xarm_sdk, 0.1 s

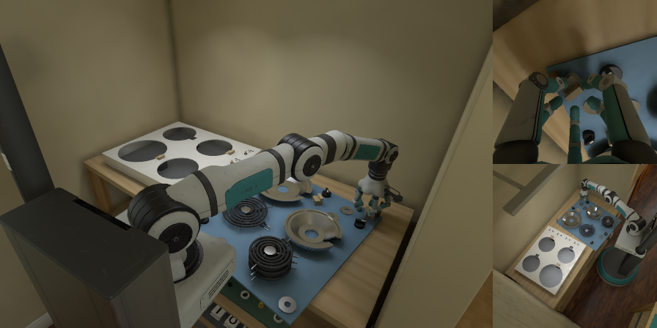R 757 -320 52, 7 0 -100, -11 99 -1, 45, tips 0 -31 146, 28 -9 147, 18 24 146, -18 24 147, -29 -9 146. Base. Camera -242 -367 761, 74 43 -51, 52 -86 2
arm.set_servo_cartesian([756.8, -320.2, 52.2, -179.5, 4.1, -173.6])
arm.set_gripper_position(240)
arm.move_thumb(0.0, -30.7, 146.2)
arm.move_index(28.4, -9.1, 146.7)
arm.move_middle(17.9, 24.5, 146.3)
arm.move_ring(-17.8, 24.1, 146.7)
arm.move_little(-28.7, -9.1, 146.5)
base.move(0.0, 0.0, 0.0)

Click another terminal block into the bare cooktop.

arm.set_servo_cartesian([756.9, -319.5, 50.9, -179.5, 4.2, -173.6])
arm.set_gripper_position(192)
arm.move_thumb(0.0, -26.9, 146.2)
arm.move_index(23.6, -8.1, 146.7)
arm.move_middle(14.9, 20.6, 146.4)
arm.move_ring(-14.8, 20.2, 146.7)
arm.move_little(-23.7, -8.1, 146.5)
base.move(0.0, 0.1, 0.0)
